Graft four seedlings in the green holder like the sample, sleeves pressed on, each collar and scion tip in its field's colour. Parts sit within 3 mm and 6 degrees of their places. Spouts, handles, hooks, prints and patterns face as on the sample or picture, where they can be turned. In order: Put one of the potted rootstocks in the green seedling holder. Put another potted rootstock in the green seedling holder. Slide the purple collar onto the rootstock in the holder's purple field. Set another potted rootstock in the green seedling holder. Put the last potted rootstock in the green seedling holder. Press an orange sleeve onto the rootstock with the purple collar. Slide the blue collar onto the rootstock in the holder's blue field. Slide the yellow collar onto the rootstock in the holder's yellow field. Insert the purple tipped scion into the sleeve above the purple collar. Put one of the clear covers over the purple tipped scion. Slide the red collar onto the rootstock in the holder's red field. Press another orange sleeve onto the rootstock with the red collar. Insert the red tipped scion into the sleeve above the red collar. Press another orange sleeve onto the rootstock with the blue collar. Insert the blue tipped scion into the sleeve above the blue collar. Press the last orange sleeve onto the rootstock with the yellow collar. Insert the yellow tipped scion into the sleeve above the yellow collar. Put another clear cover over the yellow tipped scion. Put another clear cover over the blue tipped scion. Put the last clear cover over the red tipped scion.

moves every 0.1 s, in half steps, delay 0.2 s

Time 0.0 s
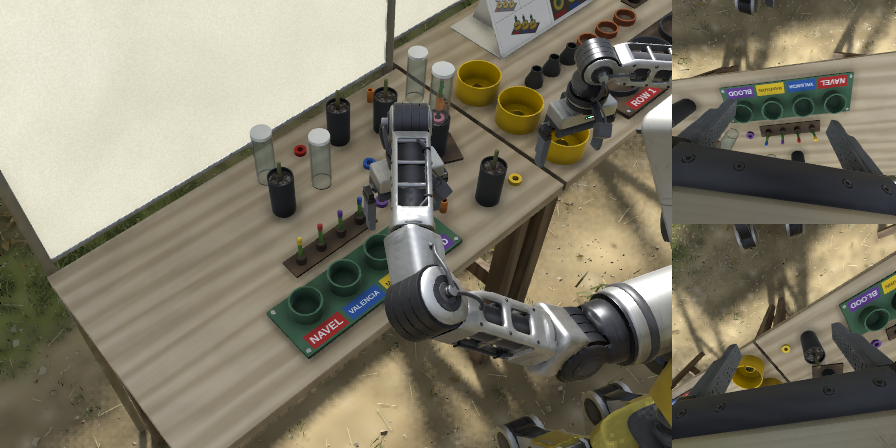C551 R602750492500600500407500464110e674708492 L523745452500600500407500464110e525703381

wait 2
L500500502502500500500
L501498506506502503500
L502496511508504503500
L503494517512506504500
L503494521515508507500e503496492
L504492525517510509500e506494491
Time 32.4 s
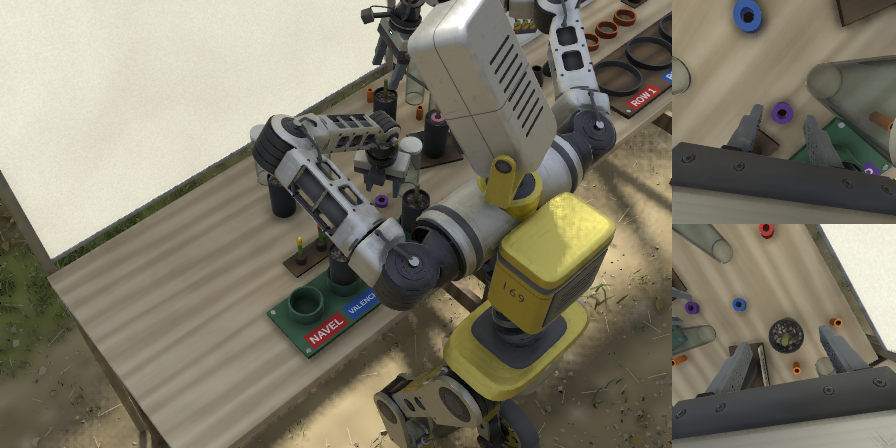C551 R520774579472596490464500593082e602716560 L518807521504599514595500468050e473717467

L500506500
L498518500
L498526500
L500526500
L502518500
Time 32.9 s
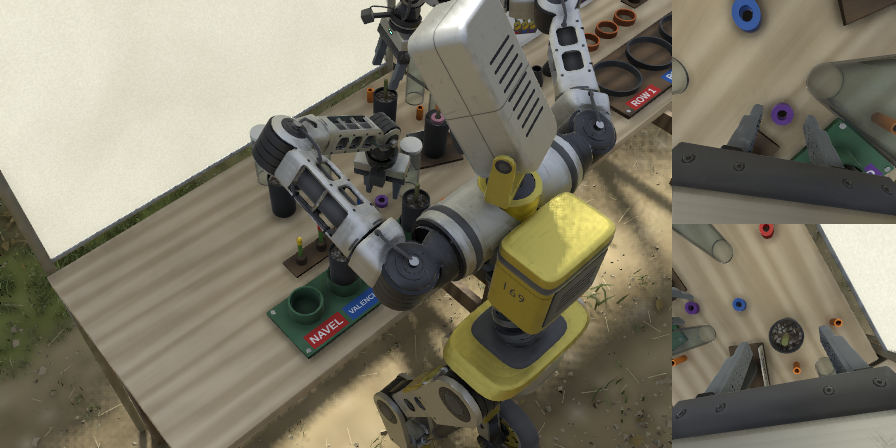C551 R520774579472596490464500593082e602716560 L518810521504599514595500467050e473719468

L500512500
hold
L500502500
L500500500500500500474
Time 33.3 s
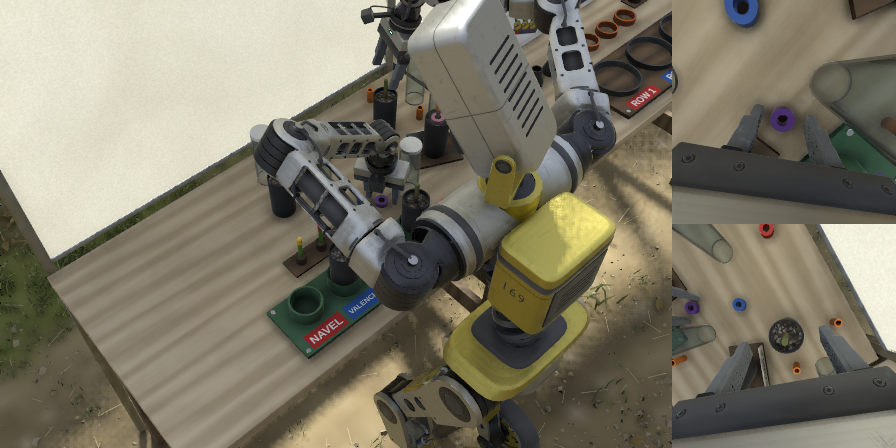C551 R520774579472596490464500593082e602716560 L518814521504599514595500467050e473721469

hold
hold
hold
hold
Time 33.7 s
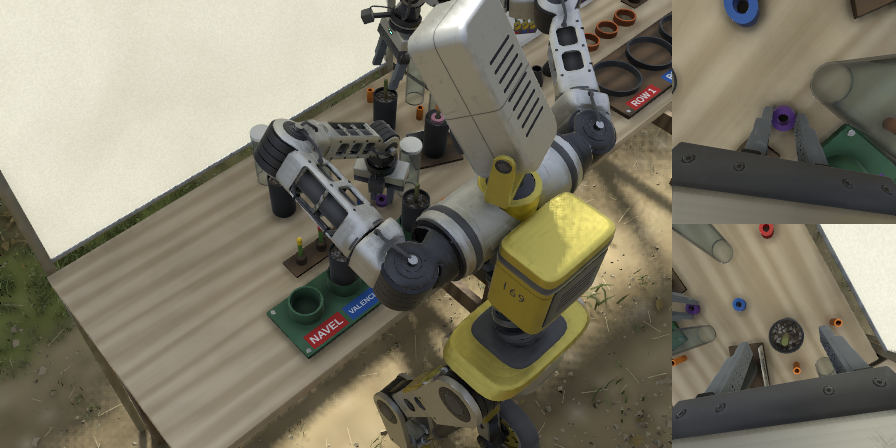C551 R520774579472596490464500593082e602716560 L518814521504599514595500467027e473721469

hold
L500486500
L500470500
L503448494
L507428485
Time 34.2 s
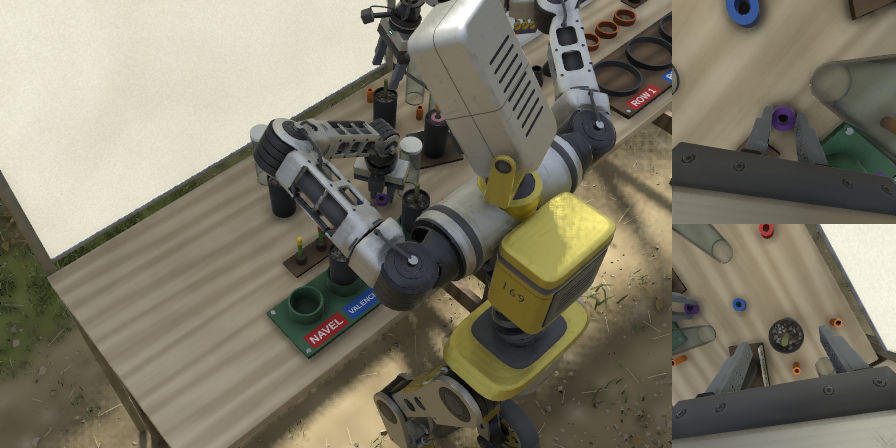C551 R520774580472596490464500593082e602716560 L518811521504599514595501467027e473719468

L510410477
L515402472e496438465
L519400469e500438464
L526402466e502442464
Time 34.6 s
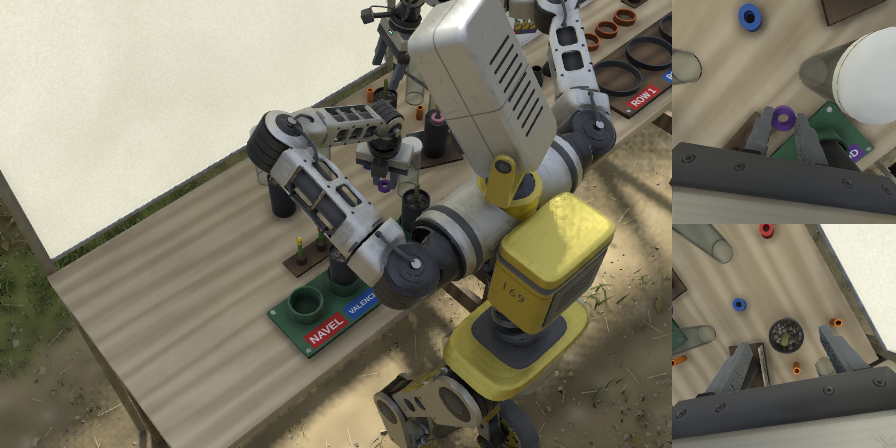C551 R520774579472596489464500593082e602716560 L520792516504599514595500467027e471708462

L535410459e507448467
L540420452e511452469
L543446446e510462475
L541472446e511470484
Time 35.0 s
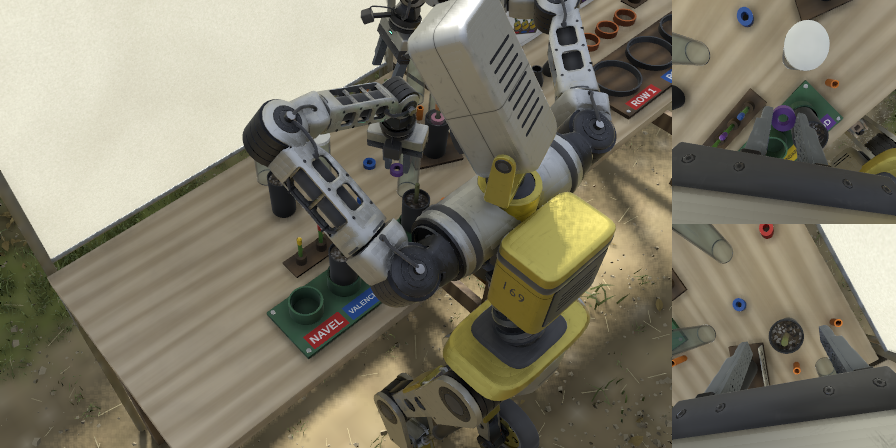C551 R520775579472596489464500593082e602716560 L527773507504599514595501467027e473696454

L533492457e510480491
L523502471500500498500
R500500500 L512504486
hold
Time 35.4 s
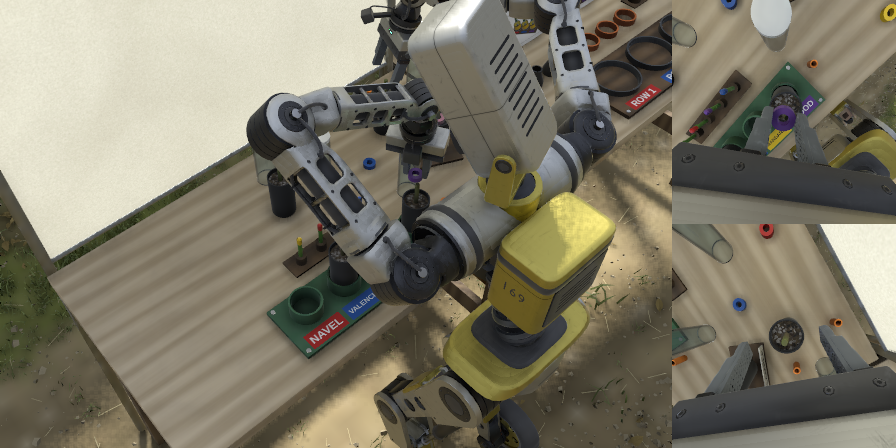C551 R520774579472596490464500593082e602716560 L535770498505599514595500468027e475692452

L500500500
hold
R500504500
R498522498 L498508500498500500500
R498544498 L498514500
R500564498 L498520500
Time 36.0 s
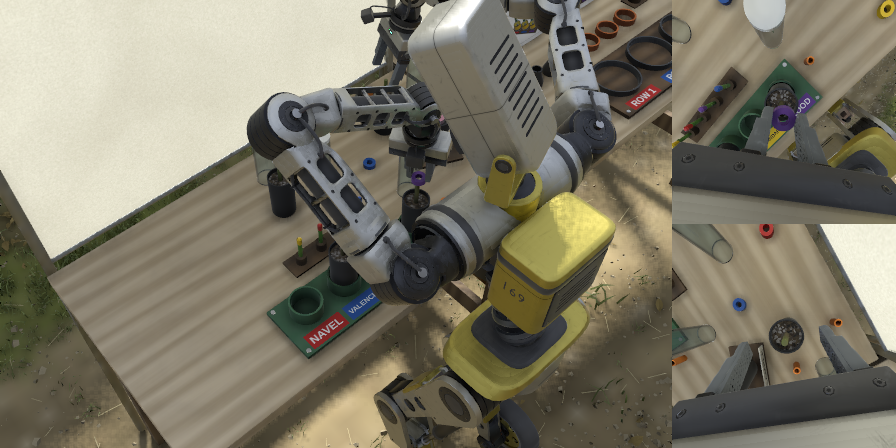C551 R520775579472596490464500593082e602717560 L535770497505599514595500468027e475692452

R500576500 L500526500
R500570500 L500536500
R500554500 L500544500
R500534500 L500544500
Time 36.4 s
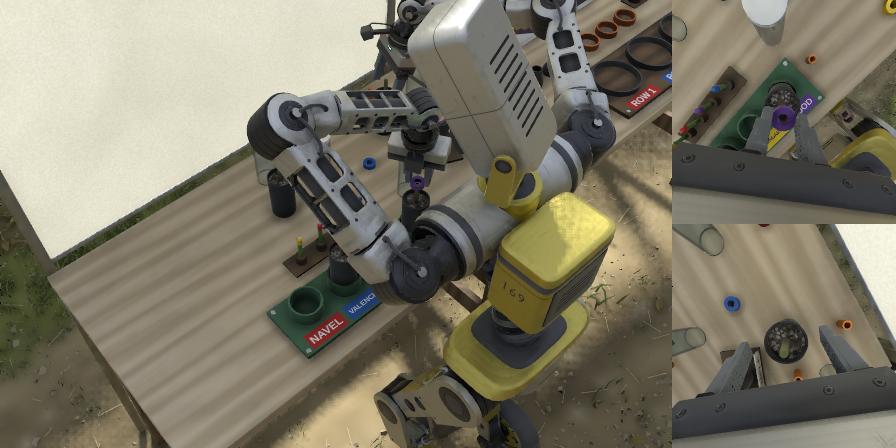C551 R520789579472596489464500593082e601723561 L535775497505599514595500468027e475694455

R500518500500500500472 L500540500
R500508500 L500530500
L500518500
hold
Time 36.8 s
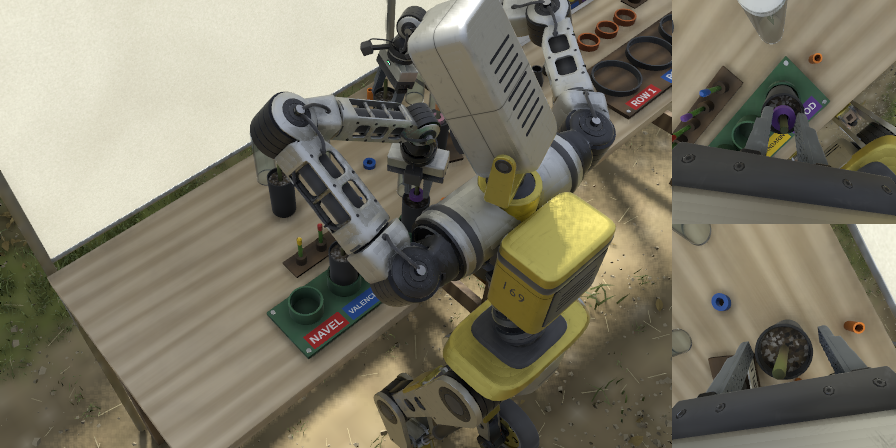C551 R520796579472596489464500593056e601725562 L534784497505599513595499468027e476697458

hold
hold
L500500500500500502511
hold
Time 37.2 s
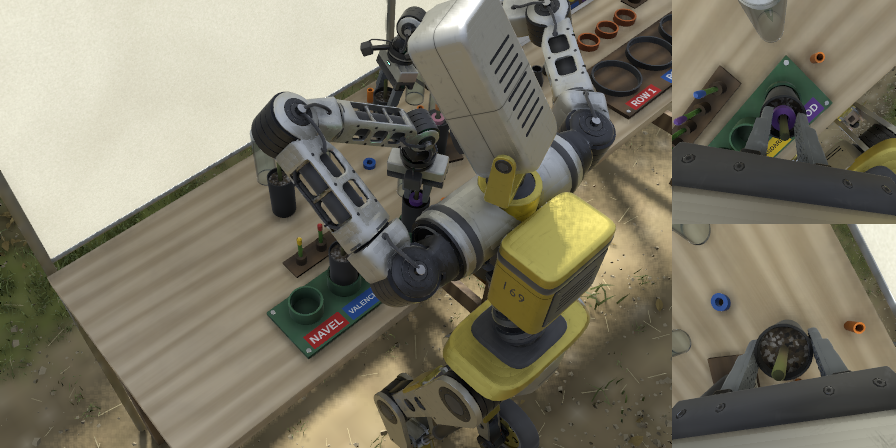C551 R520796579472596489464500593057e601725562 L535785497505599513595500467027e476697459

hold
hold
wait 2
L500492500
L500480500
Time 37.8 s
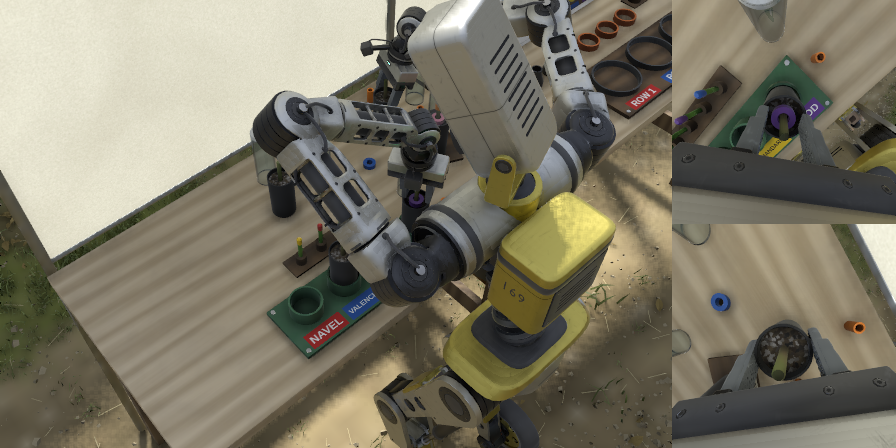C551 R520796579472596490464500593057e601725562 L535785497504599513595500467038e476697459

L500466500
L500452500
R500496500 L496448501e496478475
R500484500 L493456503e494484477
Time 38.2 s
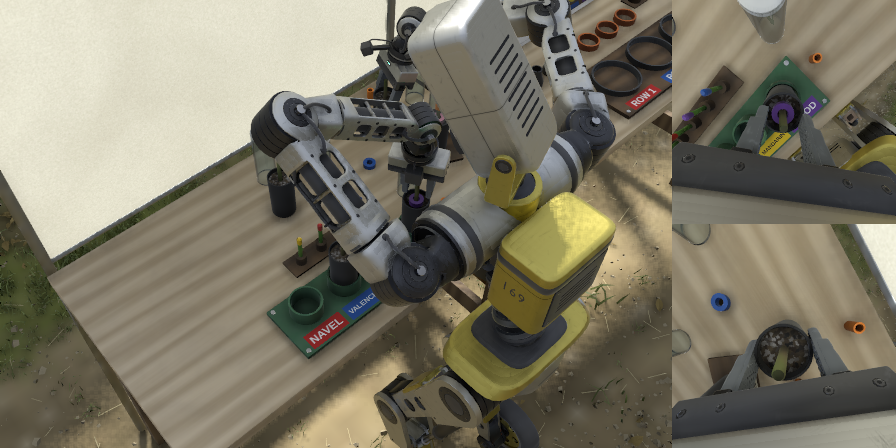C551 R520796579472596490464500593057e601725562 L535778497504599514595500468038e475695456

R497472493 L479464507500500498500e484494473
R495468483 L458468509
R492468464 L437468514502500498500
R487466441e503470494 L418468519504500499500
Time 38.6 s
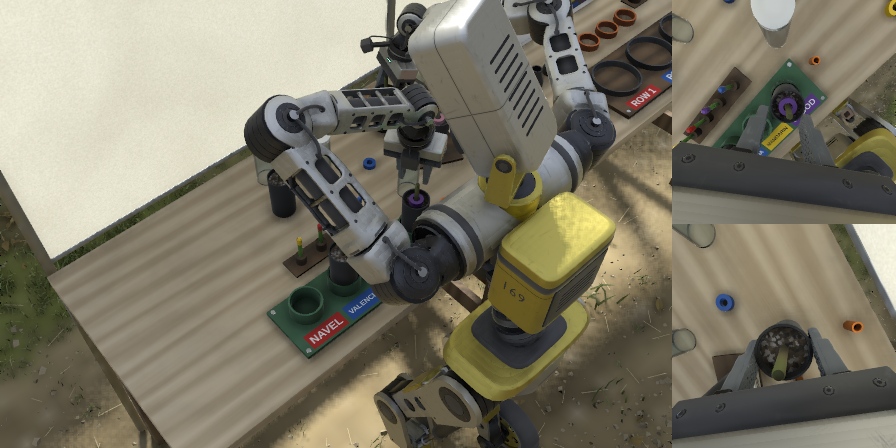C551 R519791577472596490464500593057e601723561 L528769499505599514595499467038e472693450

R485462420e501464492 L405474523504500499515
R483460406e498460489 L401482524504500499500
R484462400 L398492526504500501523
R486462398 L398502528506500499500
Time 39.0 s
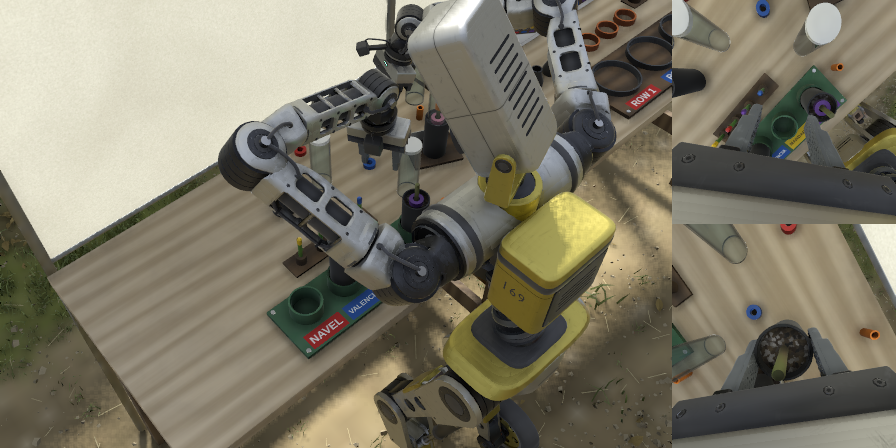C551 R516784562472596490464500593057e602716560 L510764503507598517595499467053e462698438

R489462397 L400512530508500499506
R489462397 L402522529508498499500
R489464397 L404528529509498497500
R491466395 L404528529511500498500e481534481
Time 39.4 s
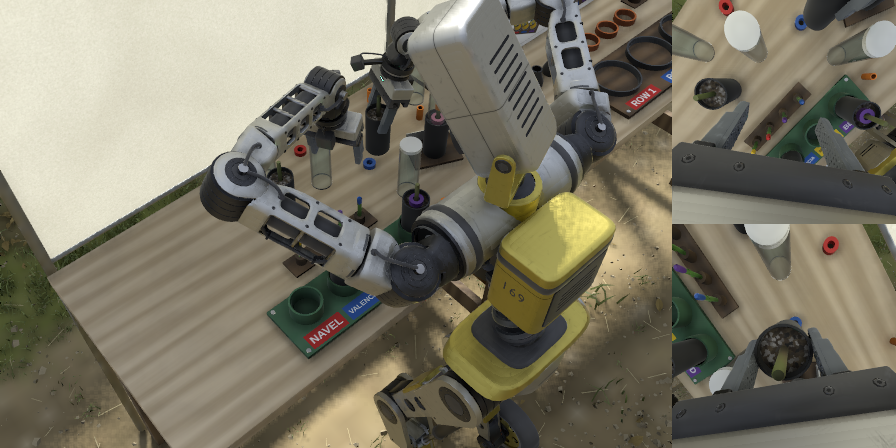C551 R513775537472596490464499593057e598708557 L486767510508597522595500468081e456706432

R493470393 L408528528509500497500e486528488
R497474394 L419524523506500499500
R499482392e459458465 L436522518
R501490393e454458460 L458516511
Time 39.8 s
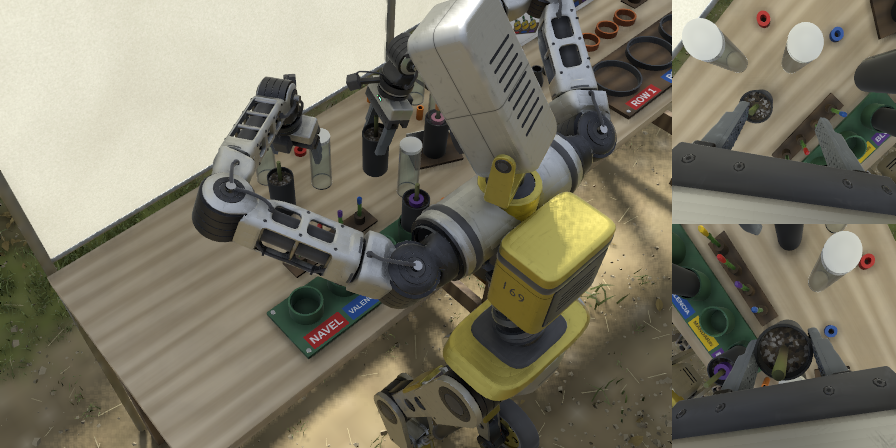C551 R512770517472596490464500593057e591700552 L469772515510596527595499468081e452713429

R503506393 L477510504
R507526398
R507542408
R506550424
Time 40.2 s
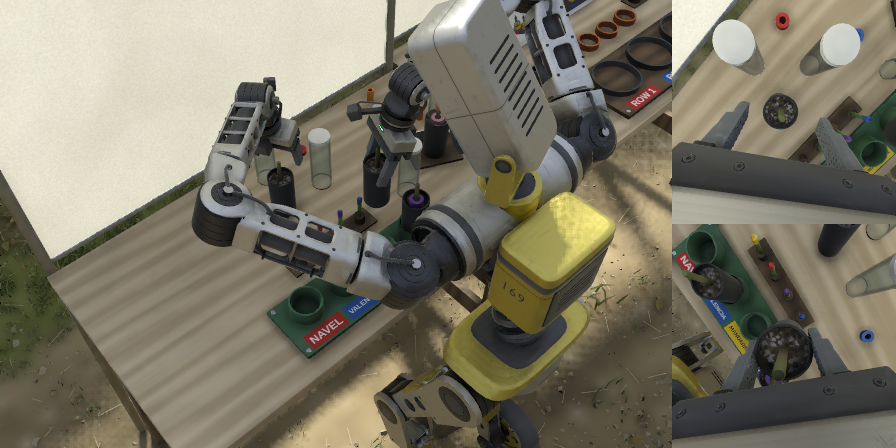C551 R513771494472596490464499593057e579692543 L463775517510596527595500468081e452715430

R507544442
R506530462
R504516478
hold
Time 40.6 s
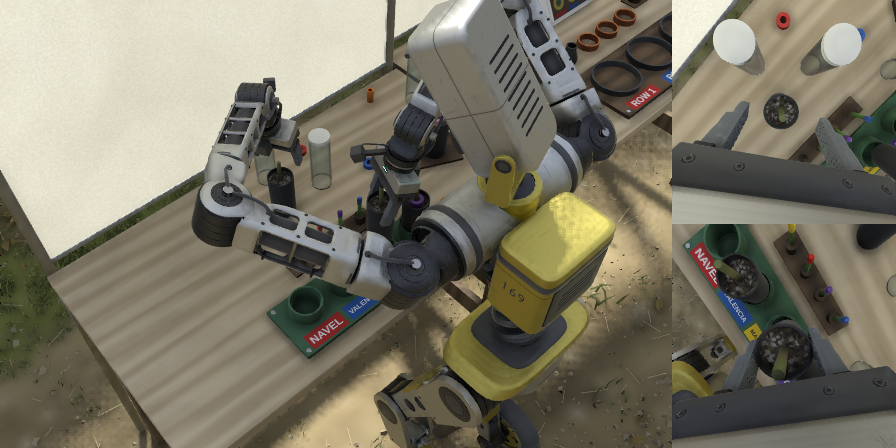C551 R514780481473596490464500593057e568691535 L463775517509596527595500468081e452715430

R500500498
hold
hold
R498506500 L500522502
R498514500 L500544502
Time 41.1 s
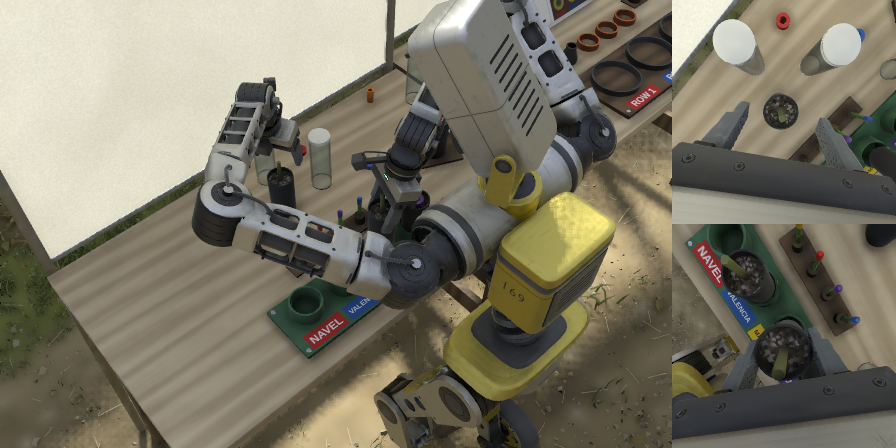C551 R514781479472596489464500593057e567691534 L463775517509596528595500468081e452715430

R498520500498500500500e491502494 L500566502
R500522500 L502574502
R500526500 L502568500
R500532500 L500554500
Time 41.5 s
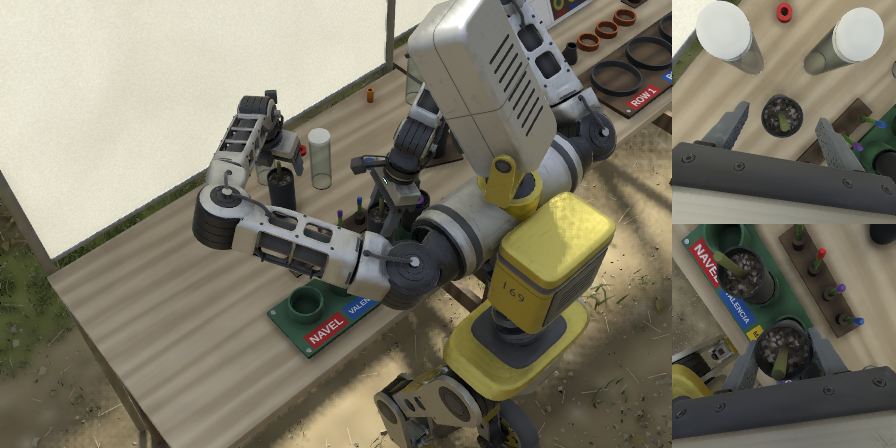C551 R514785479472595489464501593057e565692533 L463787517509596527595500468081e451720432

R500530500 L500534500
R500526500 L500520500502500500473
R502518500
R500510500
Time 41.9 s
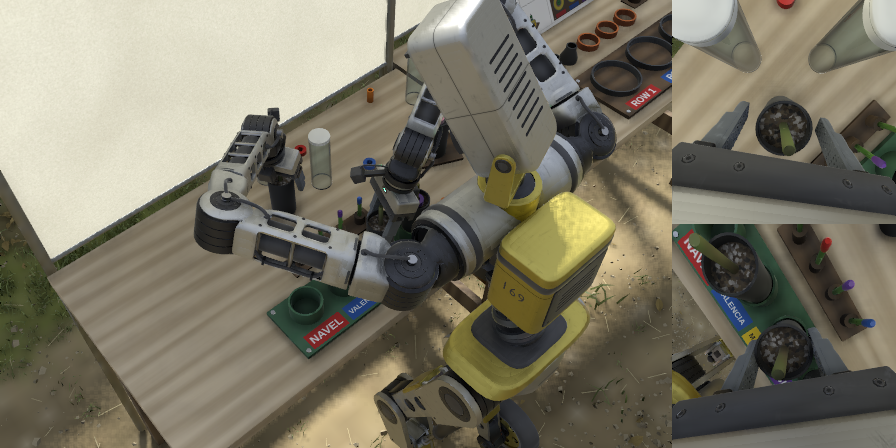C551 R514792479473595488464501593057e562694532 L463795517509596528595500467070e450724432

R500504500
hold
hold
hold
hold
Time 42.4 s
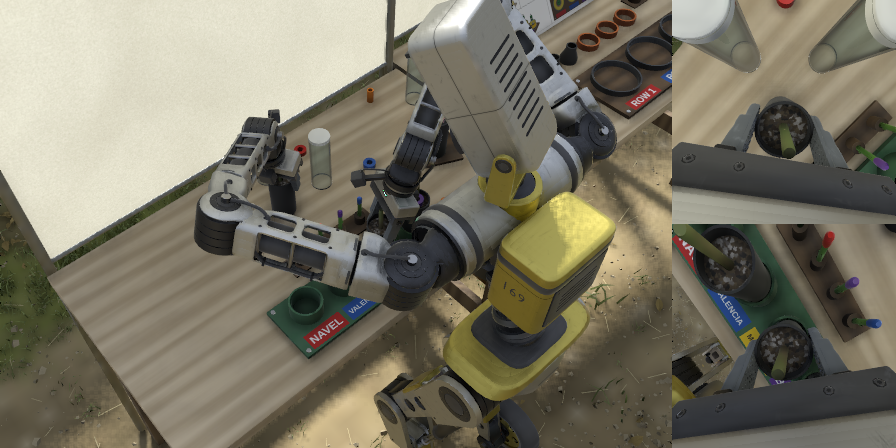C551 R514793479472595489464501593057e561695532 L463796517509595528595500468057e450724432

R500502500500500500517 L498492500
L498484500
L500478498
R500498500 L501476494500504500500
R500488500 L497476483500508500500
R500472500 L495476471500510500500
